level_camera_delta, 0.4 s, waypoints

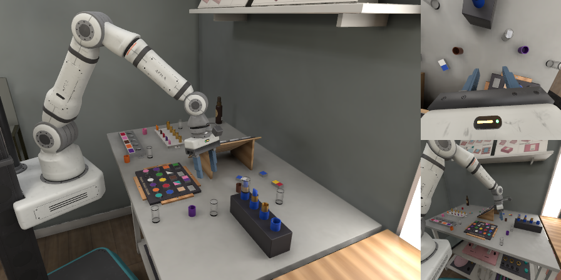R -8 470 818, 15 98 -16, -72 0 -69, 52. Base. Camera 567, 0 40 92, 100 -1 0

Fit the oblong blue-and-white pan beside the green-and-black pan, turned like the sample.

R532493512495450493500 B500500500
